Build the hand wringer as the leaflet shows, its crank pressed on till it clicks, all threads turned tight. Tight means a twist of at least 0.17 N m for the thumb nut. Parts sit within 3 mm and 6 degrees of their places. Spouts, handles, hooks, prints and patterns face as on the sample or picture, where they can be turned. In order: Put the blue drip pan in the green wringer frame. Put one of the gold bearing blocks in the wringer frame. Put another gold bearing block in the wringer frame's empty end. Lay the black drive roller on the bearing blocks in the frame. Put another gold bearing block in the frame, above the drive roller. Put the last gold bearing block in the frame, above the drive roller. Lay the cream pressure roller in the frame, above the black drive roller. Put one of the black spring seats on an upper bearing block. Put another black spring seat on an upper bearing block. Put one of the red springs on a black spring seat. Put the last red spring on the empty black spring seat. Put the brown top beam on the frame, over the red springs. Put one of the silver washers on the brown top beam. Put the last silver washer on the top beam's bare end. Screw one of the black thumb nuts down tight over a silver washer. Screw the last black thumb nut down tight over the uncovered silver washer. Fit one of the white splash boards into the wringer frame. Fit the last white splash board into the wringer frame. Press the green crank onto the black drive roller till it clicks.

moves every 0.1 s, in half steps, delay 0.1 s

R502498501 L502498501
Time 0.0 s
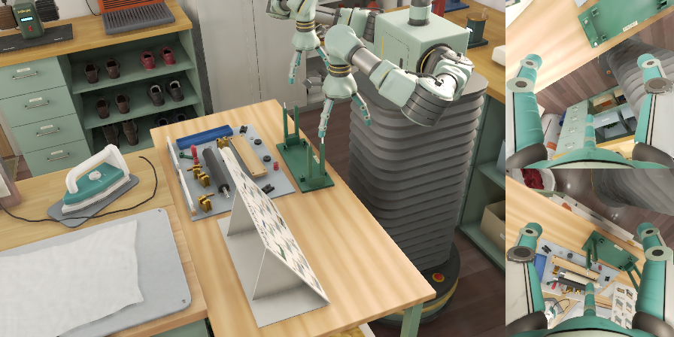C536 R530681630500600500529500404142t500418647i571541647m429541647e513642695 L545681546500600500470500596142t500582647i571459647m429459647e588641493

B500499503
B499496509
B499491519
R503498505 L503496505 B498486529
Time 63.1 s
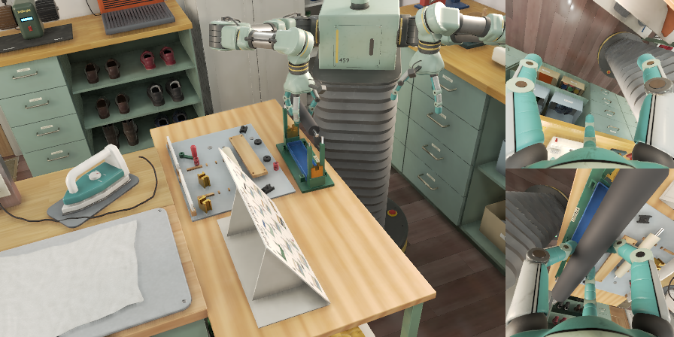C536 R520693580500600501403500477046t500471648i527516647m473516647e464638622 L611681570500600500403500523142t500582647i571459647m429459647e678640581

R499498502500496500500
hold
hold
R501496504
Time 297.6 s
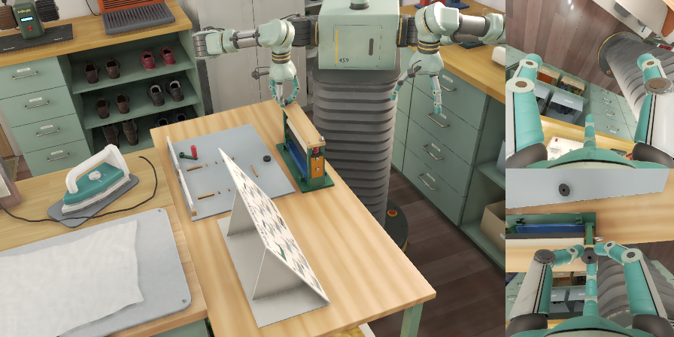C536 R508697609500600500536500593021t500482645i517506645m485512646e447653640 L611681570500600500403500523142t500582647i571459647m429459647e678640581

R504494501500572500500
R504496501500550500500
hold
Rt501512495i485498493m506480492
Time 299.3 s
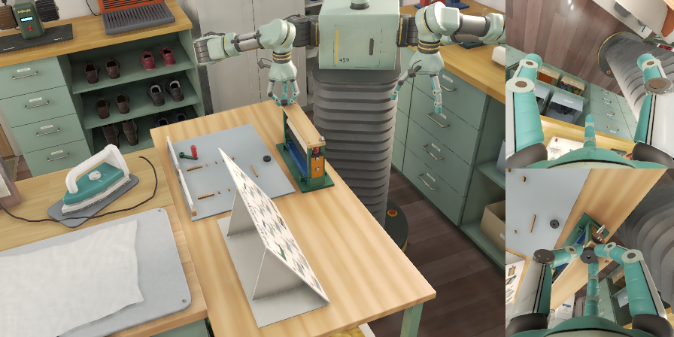C536 R509697610500600500593500536021t500481646i515508645m489514645e448657638 L611681570500600500403500523142t500582647i571459647m429459647e678640581

Rt500504498i496500498m503495498
Rt500499500i501500500m499500500
Rt500497500i501502500m498500500
Rt500496500i502502500m496500500
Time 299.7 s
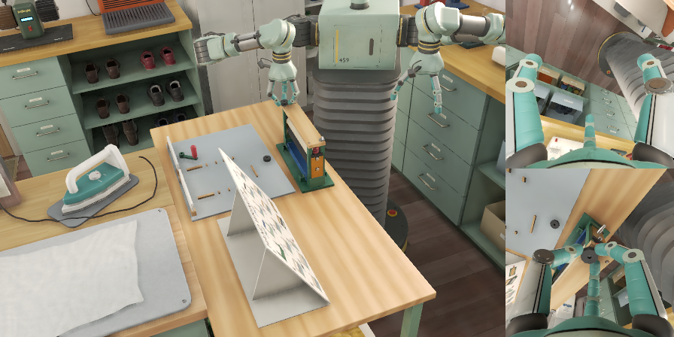C536 R508697609500600500594500535025t500479646i518508645m489517645e448657638 L611681570500600500403500523142t500582647i571459647m429459647e678640581

Rt500496500i502503500m495500500
hold
Ri501502500
Rt500499500i501501500m496500500
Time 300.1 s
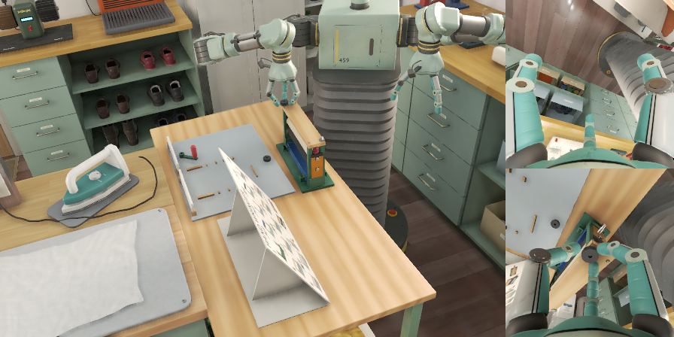C536 R509697609500600500594500535031t500475646i520511645m484517645e448657638 L611681570500600500403500523142t500582647i571459647m429459647e678640581

Rt500499500i502502501m495498501
Rt500499500i503502501m495497501
Rm496498501
Rm497499501
Rt500499500
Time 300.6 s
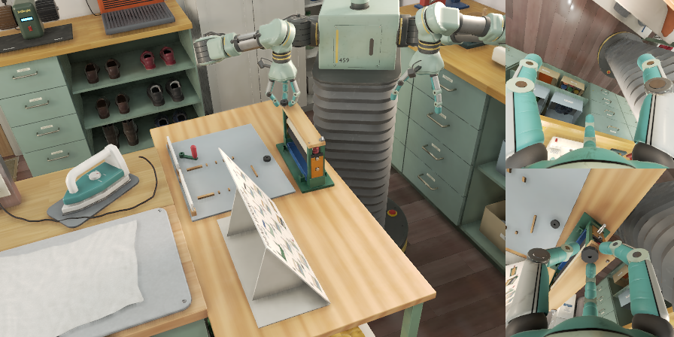C536 R509697609500600500594500535037t500473646i523513646m478514647e448657638 L611681570500600500403500523142t500582647i571459647m429459647e678640581

Rm499499500
hold
hold
Rm499500500
hold
R499500502
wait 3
R501480502
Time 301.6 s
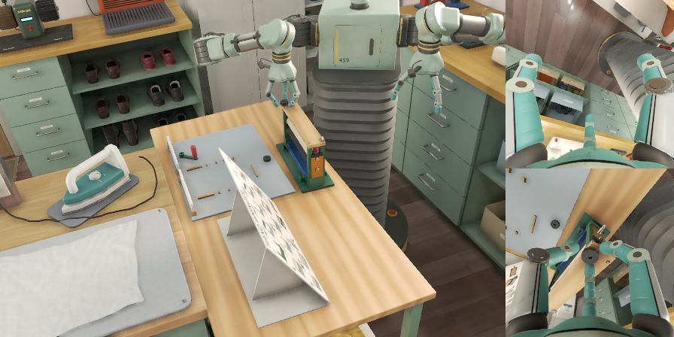C536 R508697609500600500594500535037t500473646i523513646m477513646e448657638 L611681570500600500403500523142t500582647i571459647m429459647e678640581

R501462502500498500500
R499450498500490500500
R493454494500480500500
R486470484500468500500
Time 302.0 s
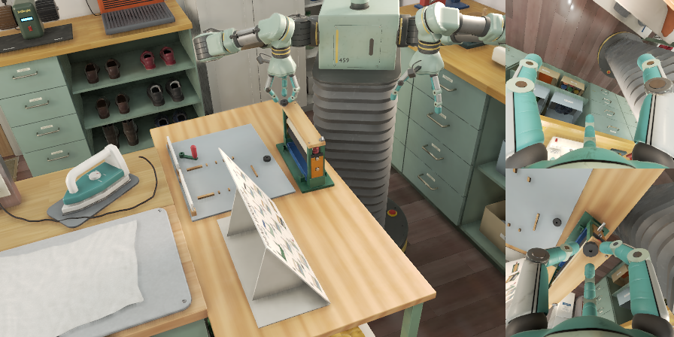C536 R508690609500600500592500540037t500473646i523513646m477513646e448652638 L611681570500600500403500523142t500582647i571459647m429459647e678640581

R478488475500460500500
R471504469500456500500
R471510469498456499500
R471514469498456499500
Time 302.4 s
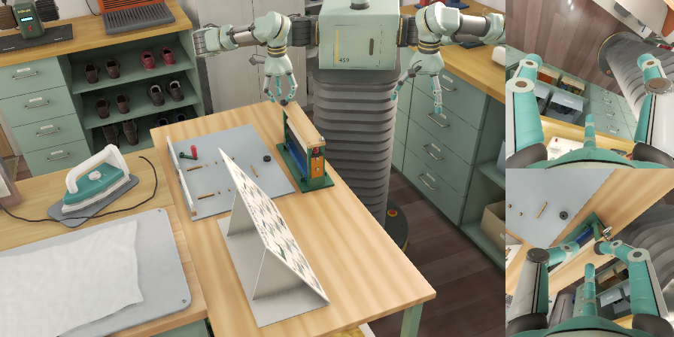C536 R504690604500600500579500561037t500473646i523513646m477513646e447650641 L611681570500600500403500523142t500582647i571459647m429459647e678640581

R473516472498456499500
R475518472499454502500
R475520472499454502500
R477522473499454502500
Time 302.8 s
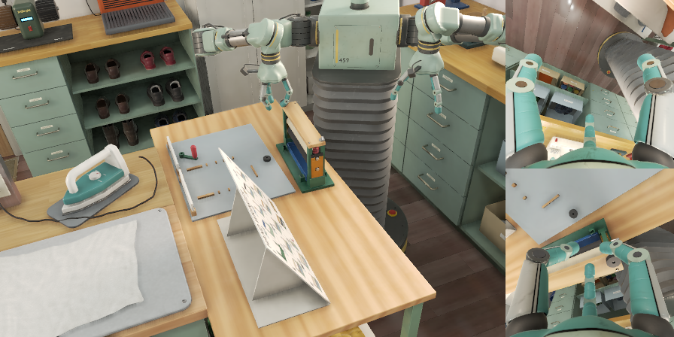C536 R499693598500600500560500580037t500473646i523513646m477513646e447651642 L611681570500600500403500523142t500582647i571459647m429459647e678640581

R477526473500456500500
R477528477500456500500
R479532478498456499500
R482534482498454499500
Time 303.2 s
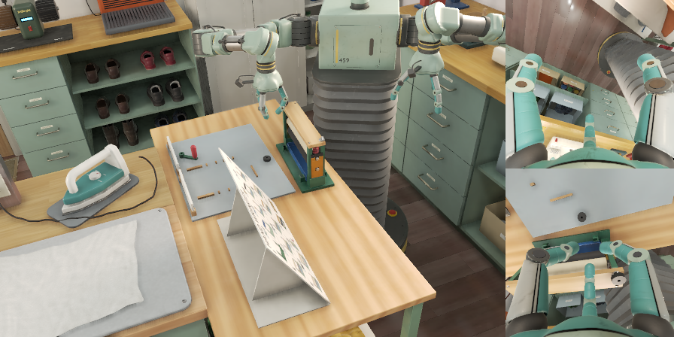C536 R495698593500600500536500593037t500473646i523513646m477513646e446652643 L611681570500600500403500523142t500582647i571459647m429459647e678640581

R486536484498454499500
R487538486500456500500
R489540487500456500500
R491542489500456500500
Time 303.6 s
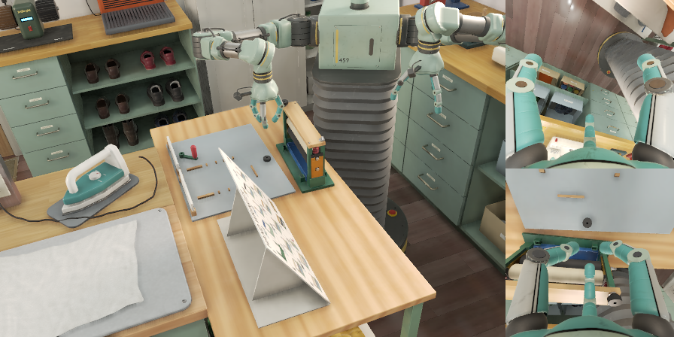C536 R492705590500600500510500600037t500473646i523513646m477513646e446654643 L611681570500600500403500523142t500582647i571459647m429459647e678640581

R492542492500454500500
R493542494498454501500
R497542497498456501500
R498542499498456499500
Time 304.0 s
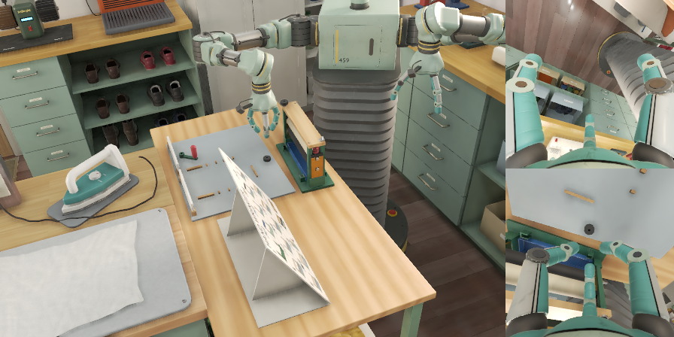C536 R491713589500600500482500598037t500473646i523513646m477513646e445657643 L611681570500600500403500523142t500582647i571459647m429459647e678640581

R498542499500456500500
R498544499500456500500
R500544500500456500500
R502538501500460500500
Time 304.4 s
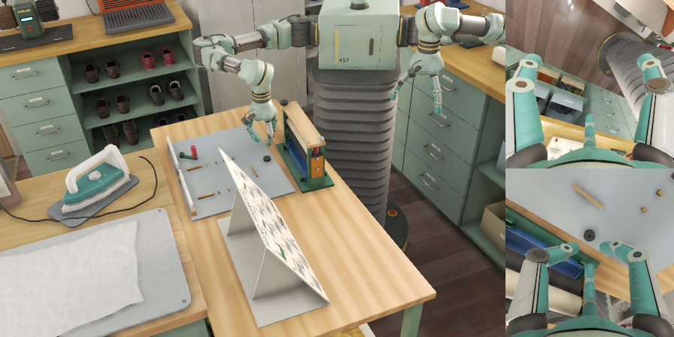C536 R490721588500600500457500590037t500473646i523513646m477513646e445660643 L611681570500600500403500523142t500582647i571459647m429459647e678640581

R501530502500466500500
R501522502500476500500
R501516502500482500500
R501510502
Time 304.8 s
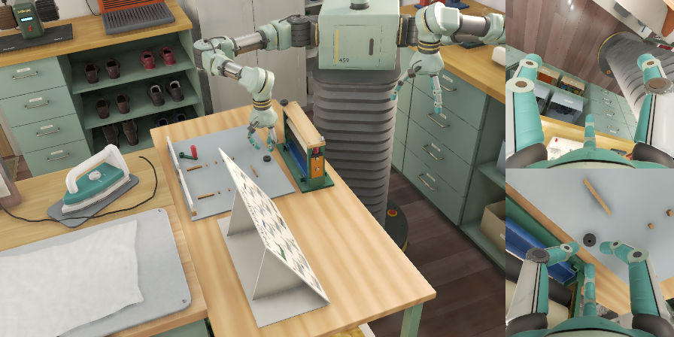C536 R490726588500600500442500581037t500473646i523513646m477513646e445662642 L611681570500600500403500523142t500582647i571459647m429459647e678640581

R501504502500494500500
hold
hold
hold
hold
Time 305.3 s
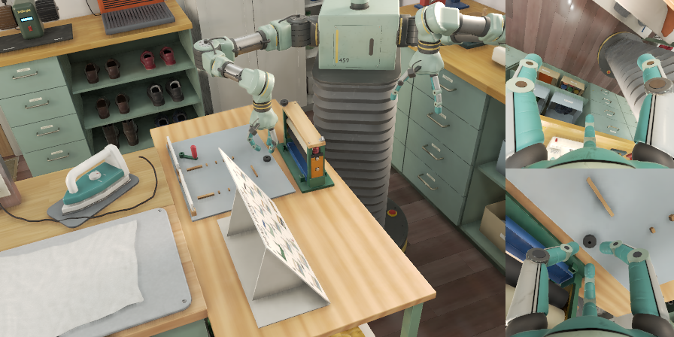C536 R490727588500600500440500580037t500473646i523513646m477513646e445662642 L611681570500600500403500523142t500582647i571459647m429459647e678640581

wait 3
R502510501498498499500
R502524501
R501538502499498502500
R499544502
R501542502
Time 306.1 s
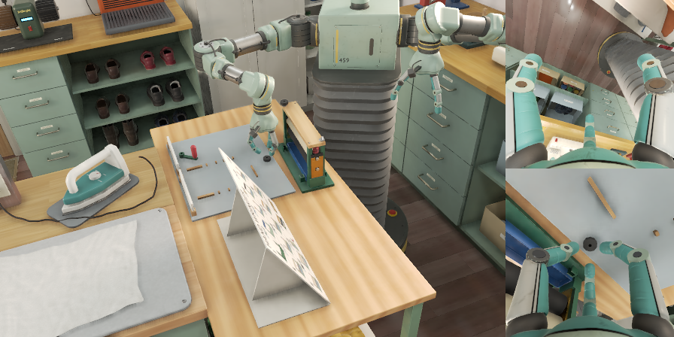C536 R490732588500600500439500579037t500473646i523513646m477513646e446665642 L611681570500600500403500523142t500582647i571459647m429459647e678640581

R500532500
R501522502
R501512502
R501506502
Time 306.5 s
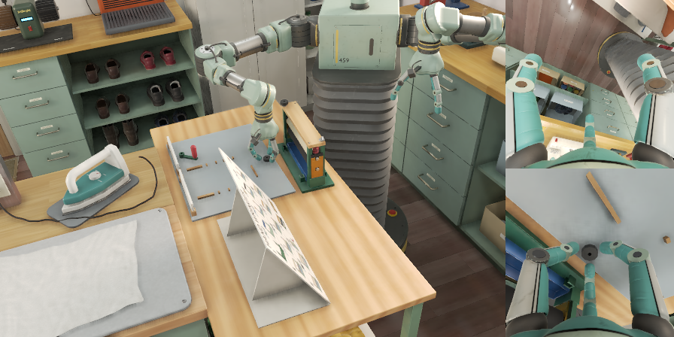C536 R490738588500600500439500579037t500473646i523513646m477513646e446668642 L611681570500600500403500523142t500582647i571459647m429459647e678640581

hold
hold
hold
Rt500504500i496498500m504498500
hold
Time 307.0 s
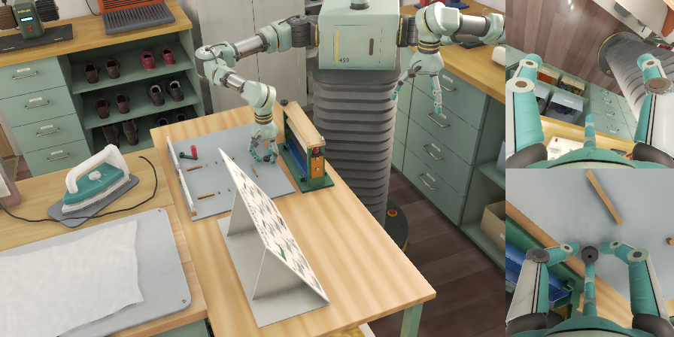C536 R490739588500600500439500579036t500474646i522512646m477513646e446668641 L611681570500600500403500523142t500582647i571459647m429459647e678640581

Rt500504500m504498500
Rt500504500i496498500m504498500
Rt500504500m504498500
Rt500504500i496498500m504497500
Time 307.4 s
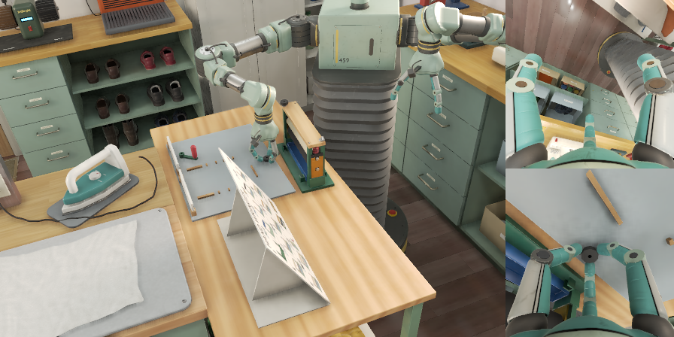C536 R490739588500600500439500579026t500479646i518510646m482511647e446668641 L611681570500600500403500523142t500582647i571459647m429459647e678640581

Rt500504500i499499500m500499500
Rt500502499i497498498m504498498
Rt500505497i492496496m508496496
Rt500507496i489494494m512493494
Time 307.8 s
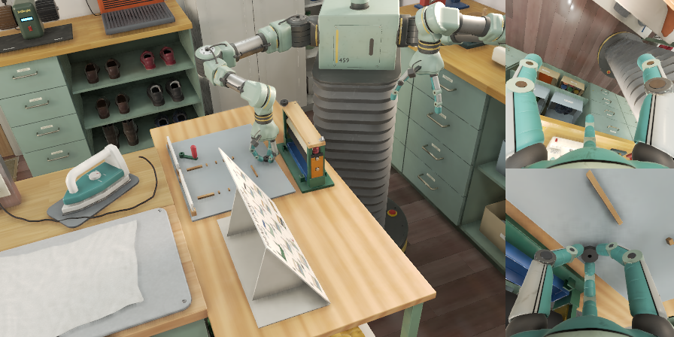C536 R490738588500600500439500579023t500481646i517510646m483510646e446668641 L611681570500600500403500523142t500582647i571459647m429459647e678640581

Ri490494495
Rm510494495
Rt500507497
hold
hold
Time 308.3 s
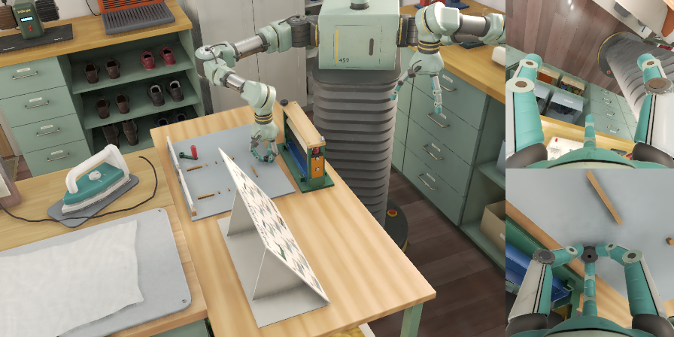C536 R490739588500600500439500579022t500481646i516509646m484510646e446668641 L611681570500600500403500523142t500582647i571459647m429459647e678640581

R501486502
R501474502
R501452502500494500500
R501438502500488500500
R501428502500474500500
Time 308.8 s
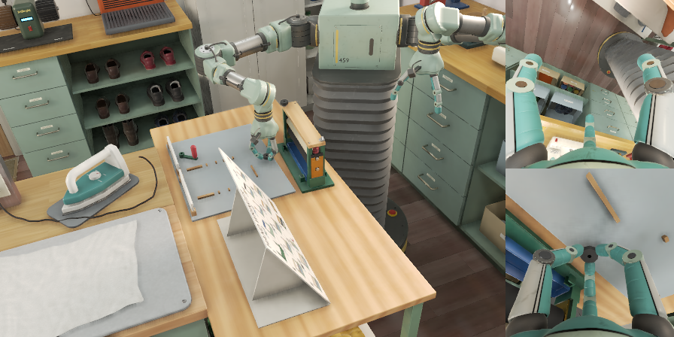C536 R490734588500600500438500578022t500481646i516509646m484510646e446665642 L611681570500600500403500523142t500582647i571459647m429459647e678640581

R501430502500464500500
R501432502500456500500
R502432501500452500500
R502432501500452500500
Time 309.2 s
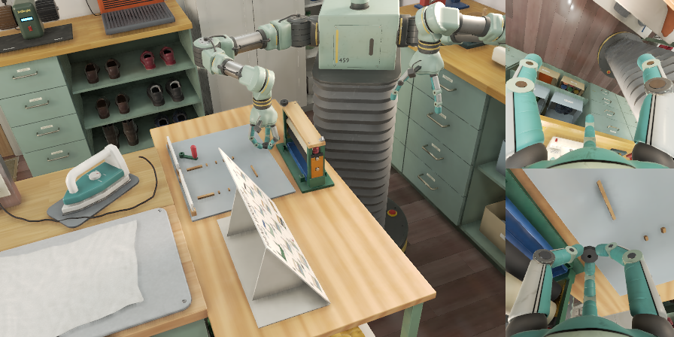C536 R490722588500600500422500563022t500481646i516509646m484510646e445658642 L611681570500600500403500523142t500582647i571459647m429459647e678640581

R502432501500452500500
R504434499500452500500
R509434496500452500500
R515436492500452500500
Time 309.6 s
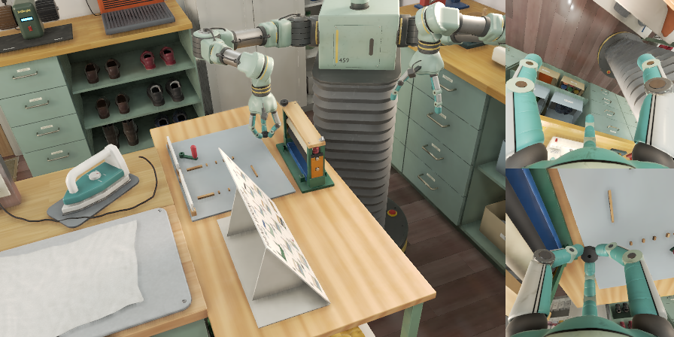C536 R491711588500600500407500538022t500481646i516509646m484510646e446651642 L611681570500600500403500523142t500582647i571459647m429459647e678640581

R518436486500454500500
R524440482500454500500
R529446479500452500500
R536452475500452500500
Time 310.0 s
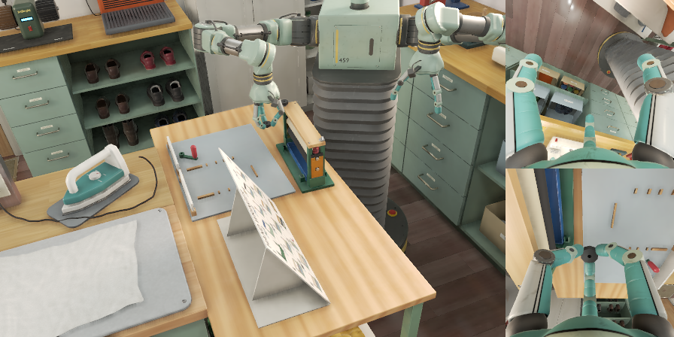C536 R494700585500600499401500510022t500481646i516509646m484510646e450644639 L611681570500600500403500523142t500582647i571459647m429459647e678640581

R542458470500452500500
R545466467500452500500
R548472464500452500500
R548480464500452500500
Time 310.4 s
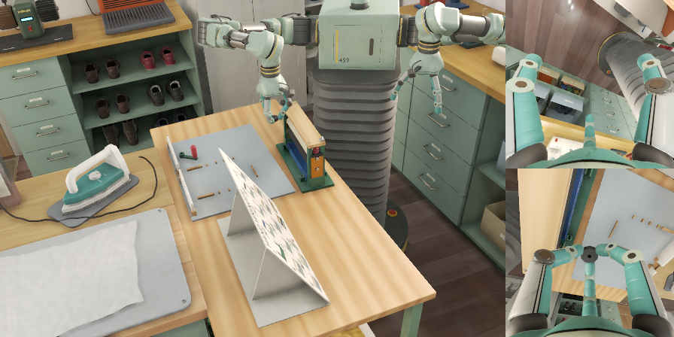C536 R501693579500600500402500481022t500481646i516509646m484510646e456638632 L611681570500600500403500523142t500582647i571459647m429459647e678640581

R550484462500454500500
R550488462500454500500
R550490462498452499500
R550492462498452499500
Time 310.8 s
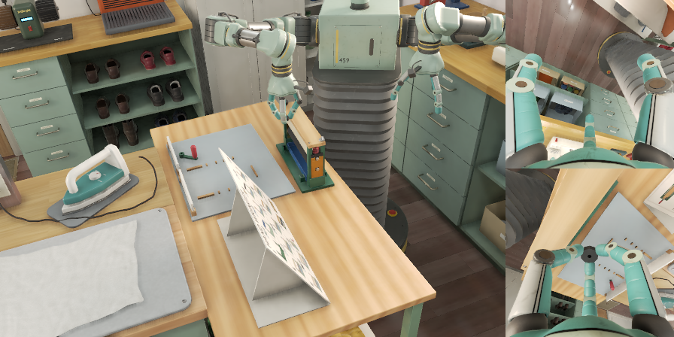C536 R509691572500600500411500454022t500481646i516509646m484510646e463635624 L611681570500600500403500523142t500582647i571459647m429459647e678640581

R550492462498452499500
R548492462500454500500
R548490462500452500500
R548490462500452500500
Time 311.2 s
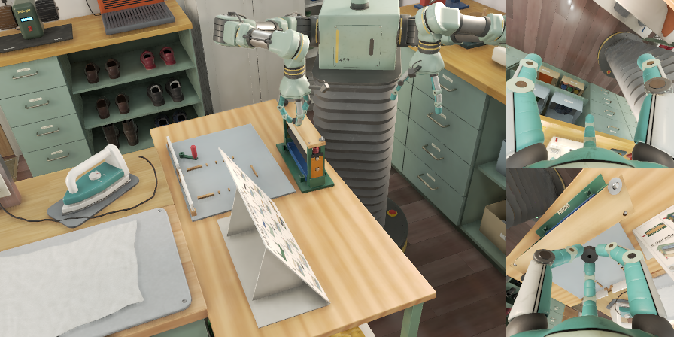C536 R518690565500600500428500431022t500481646i516509646m484510646e471633617 L611681570500600500403500523142t500582647i571459647m429459647e678640581

R551490460498452499500
R550492462498454499500
R550492462498454499500
R542492468500458500500
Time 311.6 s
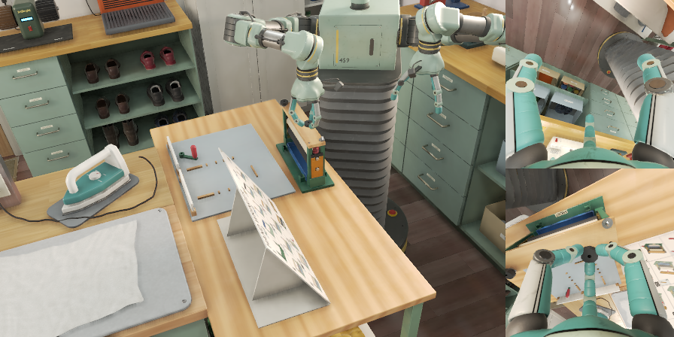C536 R527689558500600500451500413022t500481646i516509646m484510646e481631610 L611681570500600500403500523142t500582647i571459647m429459647e678640581

R535492472500464500500
R526494480500474500500
R518494486498482499500
R512496493498488499500
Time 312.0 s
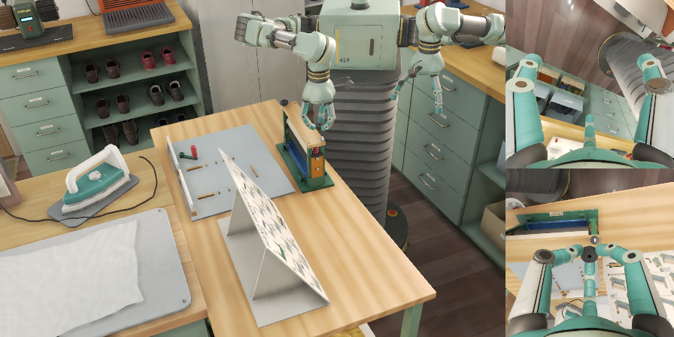C536 R533688553500600500470500405022t500481646i516509646m484510646e488630607 L612681570500600500403500523142t500582647i571459647m429459647e678640581

hold
R502498501t500508497i492494496
hold
hold
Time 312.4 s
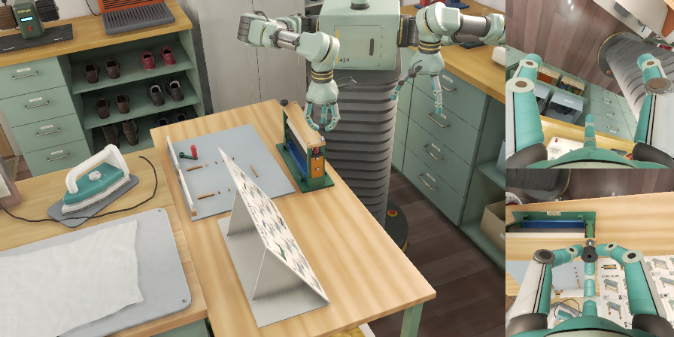C536 R534688552500600500473500404022t500481646i516509646m484510646e488630606 L612681570500600500403500523142t500582647i571459647m429459647e678640581

hold
R499496504500498500500
hold
hold
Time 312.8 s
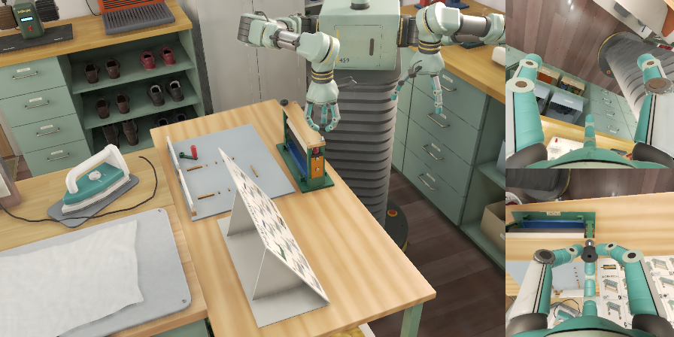C536 R534688552500600500474500403022t500481646i517509646m484510646e488630606 L612681570500600500403500523142t500582647i571459647m429459647e678640581

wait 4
R497498503
hold
hold
R497504503i491495496m509493495
R496510501
R496518501502500501500
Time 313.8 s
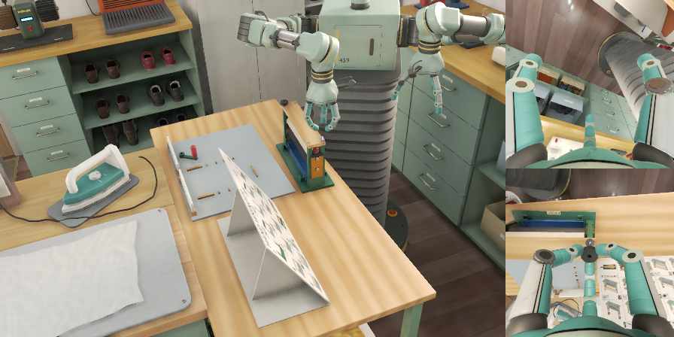C536 R534688552500600500474500403022t500481646i517509646m484509646e488631606 L612681570500600500403500523142t500582647i571459647m429459647e678640581

R496524501
R498524501
R499522504
R499518504
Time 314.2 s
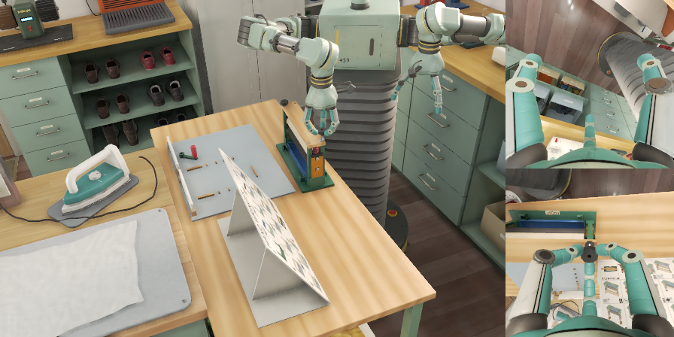C536 R534693551500600501474501403022t500481646i516509646m484509646e488633605 L612681570500600500403500523142t500582647i571459647m429459647e678640581

R499514504
R499510504
R497508503
hold
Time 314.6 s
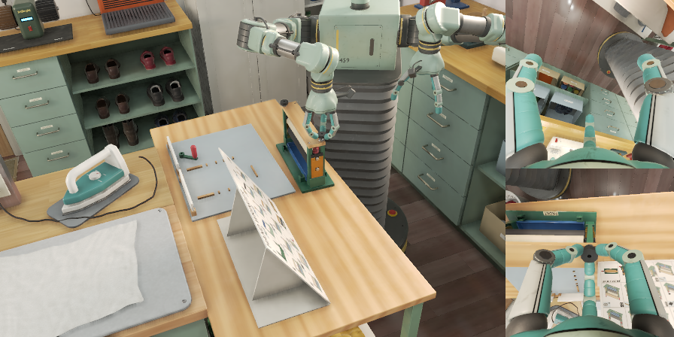C536 R534695551500600501474501403022t500481646i517509646m484509646e487635605 L612681570500600500403500523142t500582647i571459647m429459647e678640581

R497500503
Rt500508496m509494496
hold
hold
R497500503500528500500
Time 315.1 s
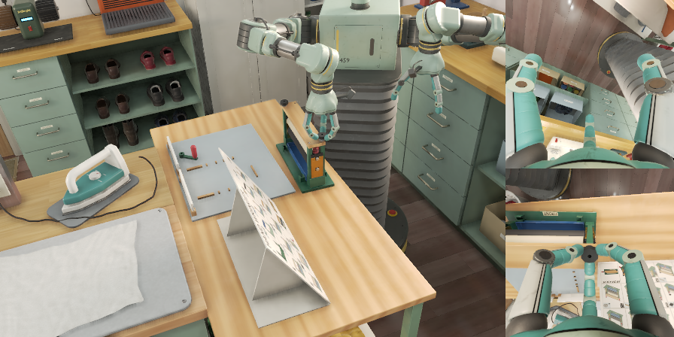C536 R534696551500600501474501403022t500481646i517509646m484509646e487635605 L612681570500600500403500523142t500582647i571459647m429459647e678640581

R497500503500558500500
R497500503500594500500
R499500504500616500500
R499500504500630500500
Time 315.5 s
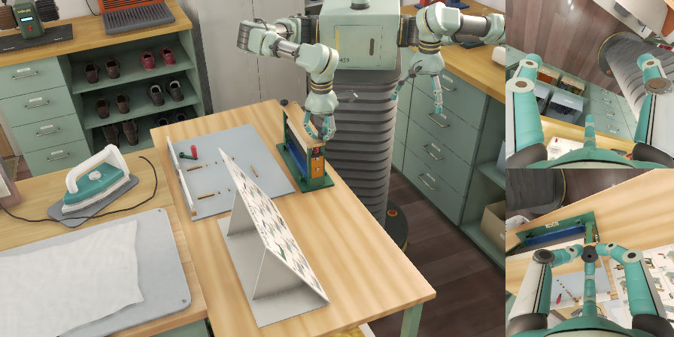C536 R534696551500600501435501424022t500481646i517509646m484509646e487636605 L612681570500600500403500523142t500582647i571459647m429459647e678640581

R499500504500634500500
R499500504500636500500e498524493
R499500504500636500500
R499500504500636500500
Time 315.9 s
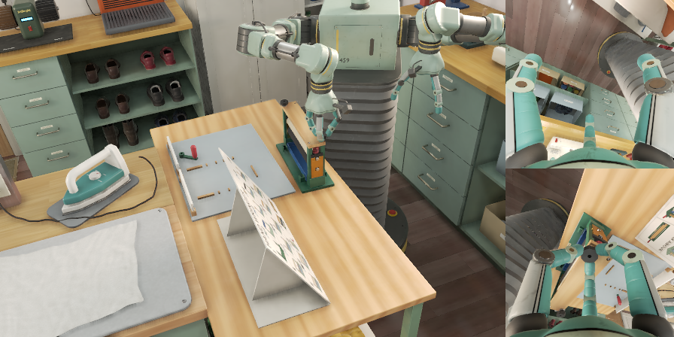C536 R534696552501600500400501494022t500481646i517509646m484509646e486639604 L612681570500600500403500523142t500582647i571459647m429459647e678640581

R499500504499636502500
R499500504500638500500
R499500504500638500500
R498500501500636500500e500528494
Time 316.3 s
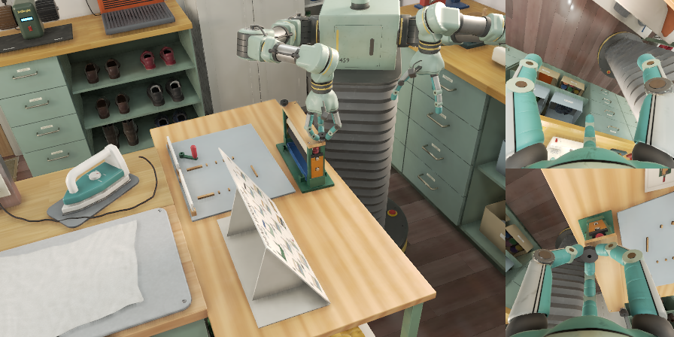C536 R534696552501600500427500569022t500481646i517509646m484509646e486641604 L612681570500600500403500523142t500582647i571459647m429459647e678640581

R499500502500636500500
R499500502500636500500
R499500502500636500500
R498500501500636500500
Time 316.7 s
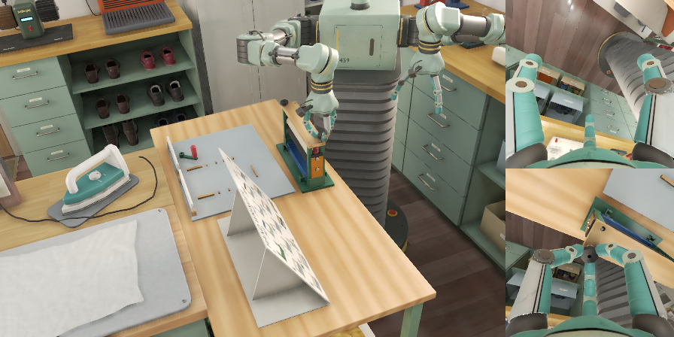C536 R534696552500600500499500600022t500481645i516509646m484509646e486645603 L612681570500600500403500523142t500582647i571459647m429459647e678640581

R498500501500636500500e505530491
R498500501500638500500
R498500501500638500500
R498500501500638500500
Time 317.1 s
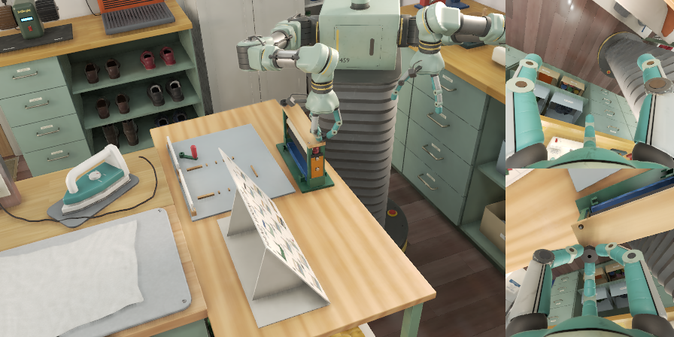C536 R534696551500600500572500569022t500481645i516509646m484510646e486650602 L612681570500600500403500523142t500582647i571459647m429459647e678640581

R498500501499636502500
R498500501500636500500
R497500503500636500500
R497500503500636500500
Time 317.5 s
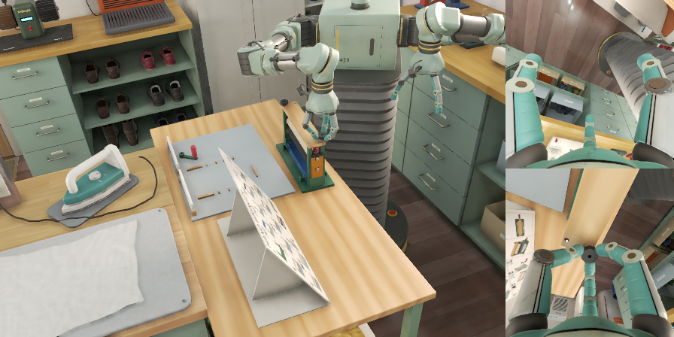C536 R534696551500600500600500496022t500481645i517509646m484510646e486654601 L612681570500600500403500523142t500582647i571459647m429459647e678640581

R497500503500636500500e508510494
R497500503500636500500
R497500503500636500500
R497500503500636500500
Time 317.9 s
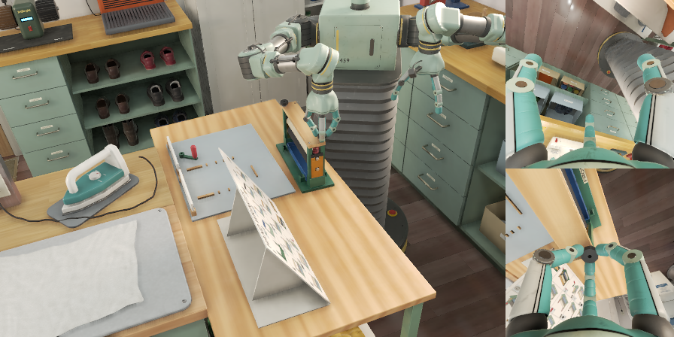C536 R534696551500600500566500425022t500481645i517509646m484510646e487656600 L612681570500600500403500523142t500582647i571459647m429459647e678640581

R497500503500632500500
R497500503500614500500e513532491
R497500503500590500500
R497500503500554500500
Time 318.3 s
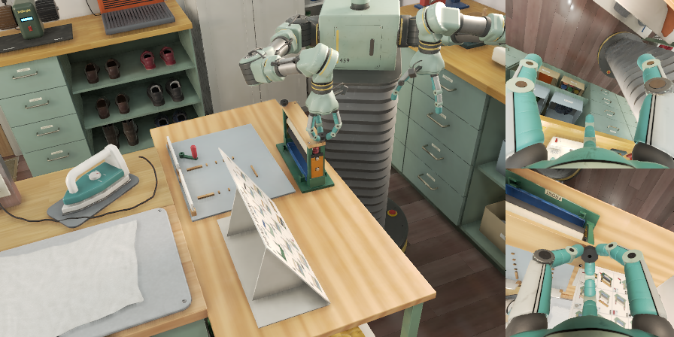C536 R534696551500600500502500400022t500481645i517509646m484510646e488661599 L612681570500600500403500523142t500582647i571459647m429459647e678640581

R499500504500526500500
hold
hold
hold
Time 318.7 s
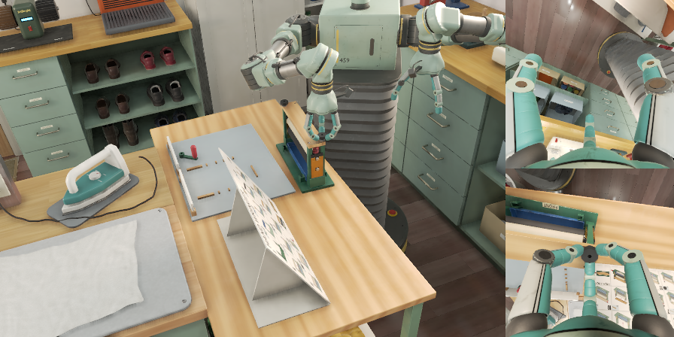C536 R534696551500600500491500400022t500481645i517509646m484510646e489663599 L612681570500600500403500523142t500582647i571459647m429459647e678640581

R497500503500498500500t500504499i495498498m504497498
R497500503500494500500t500501500i499500500m501500500
R497500503500492500500t500498500i501501500m499501500
R497500503500488500500t500497500i502501500m497501500
R497498503500468500500t500496500i503501500m496502500e498484501 Le497504497
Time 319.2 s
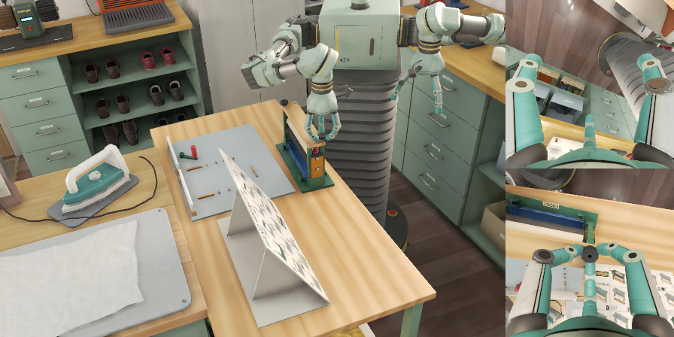C536 R534696551500600500495500400026t500479646i518510646m483511646e489663599 L612681570500600500403500523142t500582647i571459647m429459647e678640581

R499498504500440500500t500495500i505503500m494503500
R499494504500406500500t500495500i506504500m495503500e492462506
R501494504500382500500i504503500m496502500
R499494504501370498500t500498501
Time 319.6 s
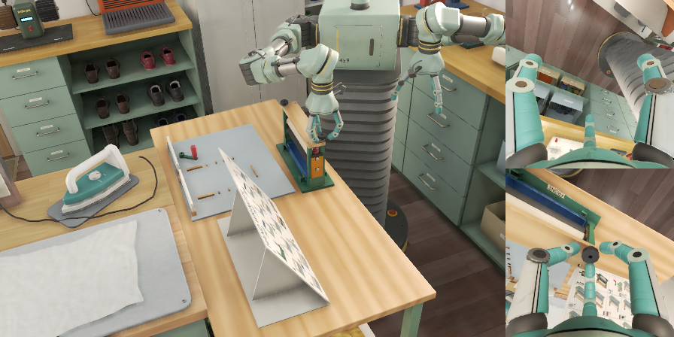C536 R534696551499600500541501409038t500473646i524514646m477514646e487657600 L612681570500600500403500523142t500582647i571459647m429459647e678641581

R499496502501364498500
R499496502501364498500
R499498502498362499500
R499498504498362499500
